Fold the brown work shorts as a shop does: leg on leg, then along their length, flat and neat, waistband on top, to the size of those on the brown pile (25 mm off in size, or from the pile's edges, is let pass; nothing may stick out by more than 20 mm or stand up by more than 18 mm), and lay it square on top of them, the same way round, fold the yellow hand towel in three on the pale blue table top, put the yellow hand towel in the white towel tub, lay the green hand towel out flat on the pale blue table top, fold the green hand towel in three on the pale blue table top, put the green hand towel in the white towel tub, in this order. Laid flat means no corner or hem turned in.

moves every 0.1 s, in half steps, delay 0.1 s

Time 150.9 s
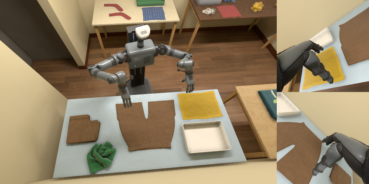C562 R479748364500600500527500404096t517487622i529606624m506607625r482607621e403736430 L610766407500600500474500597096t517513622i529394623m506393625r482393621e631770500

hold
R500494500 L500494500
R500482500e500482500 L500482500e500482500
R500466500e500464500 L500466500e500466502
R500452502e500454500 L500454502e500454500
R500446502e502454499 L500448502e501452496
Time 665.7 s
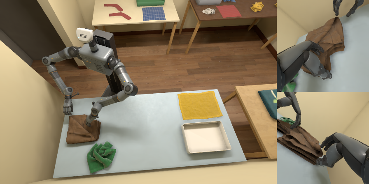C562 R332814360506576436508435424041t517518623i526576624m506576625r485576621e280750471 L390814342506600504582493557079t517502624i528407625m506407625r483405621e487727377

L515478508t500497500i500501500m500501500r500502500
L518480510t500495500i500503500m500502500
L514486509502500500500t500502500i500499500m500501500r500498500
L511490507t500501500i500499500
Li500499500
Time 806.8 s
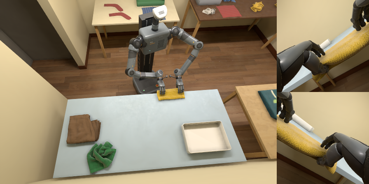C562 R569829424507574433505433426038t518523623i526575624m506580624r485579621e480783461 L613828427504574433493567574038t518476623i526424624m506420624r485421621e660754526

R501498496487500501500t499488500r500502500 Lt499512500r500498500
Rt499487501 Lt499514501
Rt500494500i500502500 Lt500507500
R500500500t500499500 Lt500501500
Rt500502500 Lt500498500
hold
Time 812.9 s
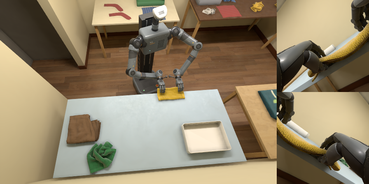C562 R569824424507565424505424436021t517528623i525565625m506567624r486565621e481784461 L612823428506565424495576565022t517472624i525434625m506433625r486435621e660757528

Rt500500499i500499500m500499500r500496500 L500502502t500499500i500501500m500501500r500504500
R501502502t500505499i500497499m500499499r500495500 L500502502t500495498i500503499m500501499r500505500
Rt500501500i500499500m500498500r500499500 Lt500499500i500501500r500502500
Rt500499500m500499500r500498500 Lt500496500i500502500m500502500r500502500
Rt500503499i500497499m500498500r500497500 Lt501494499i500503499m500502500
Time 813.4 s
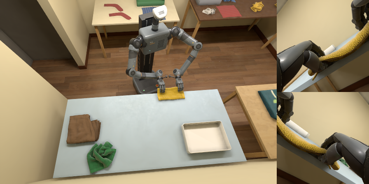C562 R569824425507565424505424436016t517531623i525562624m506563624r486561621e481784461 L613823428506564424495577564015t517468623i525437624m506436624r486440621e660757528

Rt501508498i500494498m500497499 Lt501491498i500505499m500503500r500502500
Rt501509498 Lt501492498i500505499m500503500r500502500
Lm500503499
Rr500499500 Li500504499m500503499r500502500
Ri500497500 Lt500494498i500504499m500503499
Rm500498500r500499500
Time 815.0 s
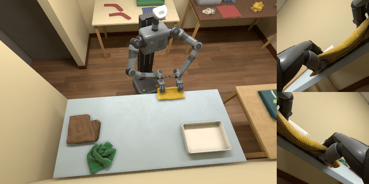C562 R569822424507565424505424435006t517536623i524558624m506559624r487554621e481783461 L612821428506565424495576565006t517463622i525441624m506440624r487444621e661756528

R501454486 L501458486504498501500
R501444480504500501500e491472477 L502448482506498501500e511466498
R502438474504498501500 L503442478506498501500e509462496
R504436466504494501500 L503442476504496501500e507470497
R507436463504492501500 L504442474504494501500e505472495
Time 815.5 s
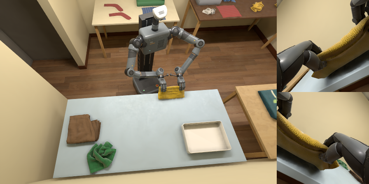C562 R570807418508567427507426433006t518536623i524558624m506559624r487553621e477776455 L613808423507568427493573568006t517463622i525441624m506440624r487445621e663748528

R509436459504492501500 L506440473504492501500e504470493
R510440457504492501500 L509440471504492501500
R510444455504492501500 L509442469504492501500
R513448454504490501500 L510444467502490500500
R515448452502486500500 L512446468502486500500e496474481
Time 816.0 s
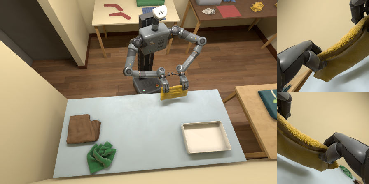C562 R573792406513571430513429431006t518536623i524558624m506559624r487553621e474767450 L616792415512571430487571570006t517463622i525441624m506440624r487445621e663741526

R518452451500486500500 L512448466502486500500
R518454449502486500500e495462485 L514450464500486498500
R519460453502488500500e497464485 L516456467500486500500
R517468461500490498500e500474490 L515464473500488500500
R513478472500492498500 L511472480500490500500
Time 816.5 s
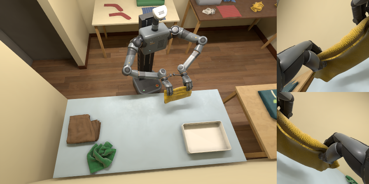C562 R578780393521571433522430432006t518536623i524558624m506559624r487553621e473758446 L620780406520572434478570568006t517463622i525441624m506440624r487445621e661736520

R506486481 L507482487
R504492491500498500500 L503490495500498500500
R503496497 L502496499
hold
hold
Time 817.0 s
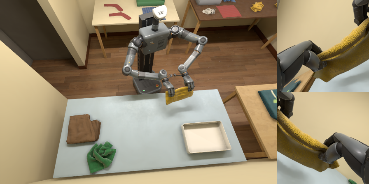C562 R580779390522572434523430432006t518536623i524558624m506559624r487553621e473756446 L621778404522572434476569568006t517463622i525441624m506440624r487445621e661735519

hold
hold
hold
R498500501
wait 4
B501500503
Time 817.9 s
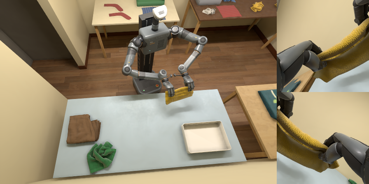C562 R579779391522572434523430432006t518536623i524558624m506559624r487553621e473756446 L621778404522572434476569568006t517463622i525441624m506440624r487445621e661735519

B502500511
B505500524
R504500501 L504500501 B508500539
B511501551
R506500501 L506502501 B513501561
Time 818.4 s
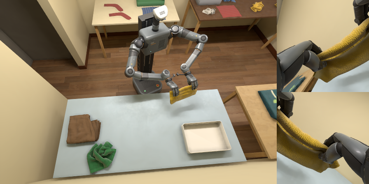C562 R597779393529572437530430435006t518536623i524558624m506559624r487553621e486757436 L637778411529572437469569565006t517463622i525441624m506440624r487445621e665735529

R504500501 B515501567
L501498502 B516501571
R500498500500498500500 B516501574
R501498502 L500500502500498500500 B516501575
L500500502 B516501573
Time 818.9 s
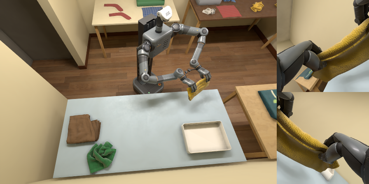C562 R643779408545572447547430446006t518536623i524558624m506559624r487553621e523756419 L676778436545572447453569554006t516463622i525441624m506440624r487445621e671735557

B516501568
R498500500 L500498500 B514501561
B511501551
L496498499 B509501540
B506500527
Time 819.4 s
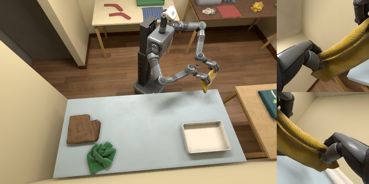C562 R675779428556572458558430457006t518536623i524558624m506559624r487553621e555757413 L701778463555572458442569543006t516463622i525441624m506440624r487445621e670735579

R497498497 L497498497 B503500514
R495498495 L497498495 B503500504
B510500500
B520500499
B530500499
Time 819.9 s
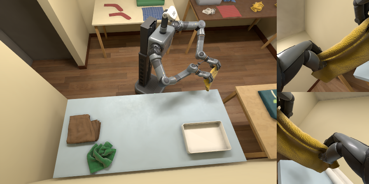C562 R680778428557571460558430459006t518536623i524558624m506559624r487553621e562756411 L706777464557572460441570541006t516463622i525441624m506440624r487445621e673735579

B539500499
B547500500
B554500500
B559500500
B562500500
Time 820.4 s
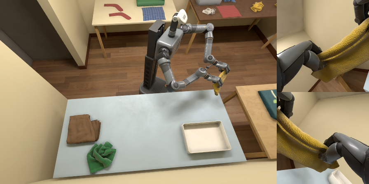C562 R703778414557572460558430459006t518536623i524558624m506559624r487553621e584756396 L729777449557572460441570541006t516463622i525441624m506440624r487445621e695735565

B564500500
L500500500500502500500 B564500500
B563500500
L498500501500500500500 B559500500
B554500500
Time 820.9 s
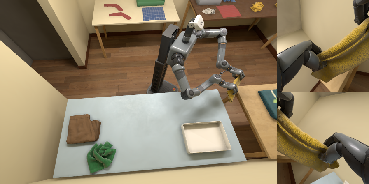C562 R733779395557572460559430459006t518536623i524558624m506559624r487553621e613756378 L759778431556572460441569542006t516463622i525441624m506440624r487445621e724735547

B547500500
B540500500
B531500500
B521500500
R495496503498502500500 B510500500
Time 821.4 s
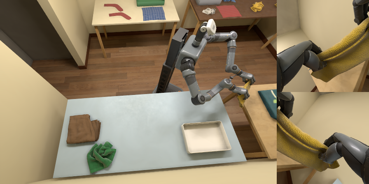C562 R750779384557572460559431458006t518536623i524558624m506559624r487553621e630756367 L776778420556572460441569542006t516463622i525441624m506440624r487445621e741735536

L495494503 B503500497
B501500490
B503500478
R501502496 B505500466
R501504494 L501502494 B507500455
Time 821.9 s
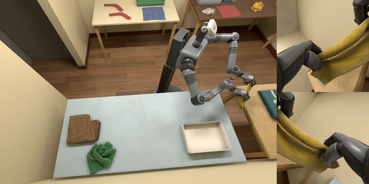C562 R745778377554571455556430455006t518536623i524558624m506559624r487553621e625757366 L772777411554572456444569545006t516463622i525441624m506440624r487445621e745735528

R497502495 L499502494 B509500447
L497498497 B510500440
B511499433
B512499427
R499500498 L499500498 B512499424
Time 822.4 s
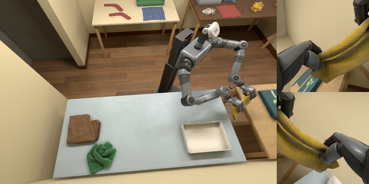C562 R719779348542571444544430444006t518536623i524558624m506559624r487553621e600757365 L754777374542572445456569557006t517463622i525441624m506440624r487445621e755735495

B513499422
B513499420
B513499420
B513499423
B512499427
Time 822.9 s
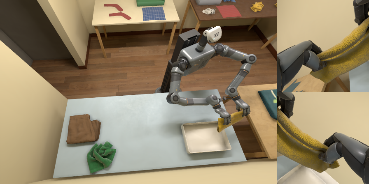C562 R678779321524572434526430433006t517536623i524558624m506559624r487553621e570756373 L719778335525572435474569567006t517463622i525441624m506440624r487445621e755735451

Lm500503499 B511499432
B510499439
B509499447
L501500502 B507499456
R504500501 L503500503 B506500466
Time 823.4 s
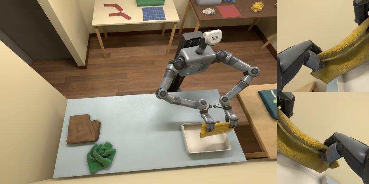C562 R643779309509572431510430429006t517536623i524558624m506559624r487553621e549756384 L686778314510572431490569571005t518463623i525441624m506440624r487445621e747735419

B504500477
R503498503 L503498503 B502500488
R503498503500500500500 L505498503
L503498503i500505498
hold
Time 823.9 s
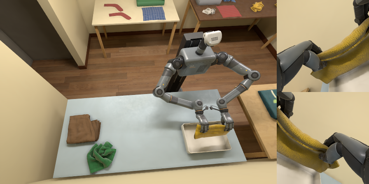C562 R636779308506572430507430429006t517536623i524558624m506559624r487553621e545757386 L680778312507572431493569572005t518463623i525441624m506440624r487445621e745735414

hold
hold
hold
hold
R500500498 L500500498
R499504494 L499504494
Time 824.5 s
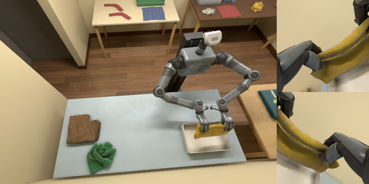C562 R636779308506572430507430429006t517536623i524558624m506559624r487553621e546757386 L680778311507572431493569572005t518463622i525441624m506440624r487445621e745735414

R497508487 L497508487
R496512481 L496512481
R496516474 L496516474
R497522470 L495522470500502500500
R496528466 L496528466
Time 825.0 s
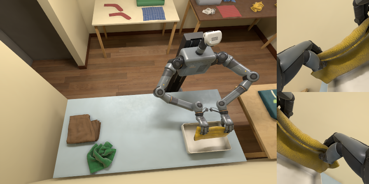C562 R636782303506572430507430429006t517536623i524558624m506559624r487553621e547758386 L679781306507572431493569572005t518463622i525441624m506440624r487445621e742738410

R496532464500502498500 L496532464
R498534465e518506494 L497534467500502500500e476516480
R499536467 L499536467e479516485
R499538467 L501538469e477522484
R503540470 L503542470e476524486
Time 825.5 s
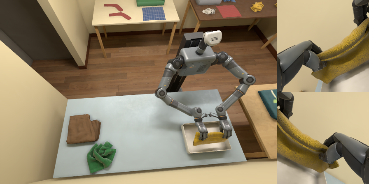C562 R635792293506572431506430428006t517536623i524557624m506559624r487553621e552761385 L678790297506572431494569572005t518463622i525441624m506440624r487445621e736744405

R503540470 L503542470
R502544474 L502544474
R500546482502500500500 L502546482
R500546492504500501500 L502544492502500500500
R499546506506500501500 L501544506506500499500e490514498
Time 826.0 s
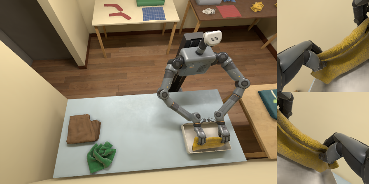C562 R636804286506572431506431428006t517536623i524557624m506559624r487553621e558765384 L679803290505572431494569572005t518463622i525441624m506440624r487445621e729752403

R498544518510500500500e501508504 L498544518510500500500e498506501
R498540524514500501500e497504503 L497540524512500501500
R498536524514500501500t501508498e495506505 L498538526516500502500
R499532522514500501500e495506505 L499532522516500502500
R497528520514500501500m500497499e495502503 L499526520514500501500
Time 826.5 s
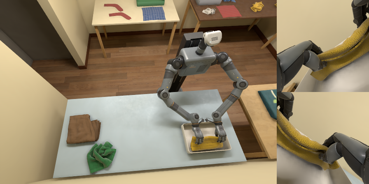C562 R635815292505579439507439421006t517535623i524557624m506559624r487553621e557768386 L679814295505580440493560579005t518463623i525441624m506441624r487445621e730753404

R498522518512500501500r500499500 L498520518512500501500
R499516514510500500500i500494498 L499516514510500500500
R500508510 L498510510
R501504506504500501500 L501506506502500500500
R500502502 L501502502502500500500
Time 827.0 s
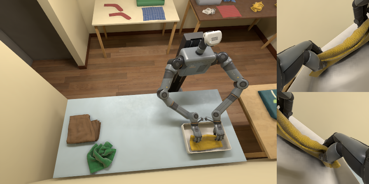C562 R635820296505584447507446416006t517535623i524557624m506559624r487552621e556768386 L678819299504584447493554584005t518463623i525441624m506441624r487445621e731753404

L500500500
hold
hold
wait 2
L500500502
R500500502502500500500 L499500504502500500500i500504499
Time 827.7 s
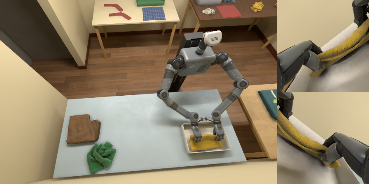C562 R635820296504585447507447415006t517535623i524557624m506558624r487552621e556768386 L678819299504585447493553585005t518463623i525441624m506441624r487445621e731753404

R499502506504500501500t501506498i500497499m500498499r500502500 L501502506504500501500t500495499i500503500m500502500r500499500
R500504508506500499500t501500500i500502500m500501500r499506500 L500504508506500499500t499502500i500499500m500499500r499494500
R499506512508500500500t500492500i501510500m500509500r499513500 L500504510508500500500t499510500i501491500m500492500r499489500
R499504512510500500500t500497500i500505500m500503500r499508500 L499504512510500500500t499505500i500497500m500497500r499494500
R497504512512500501500t500492500i501508500m500507500r499509500 L499504512512500501500t500509500i501493500m500494500r499492500
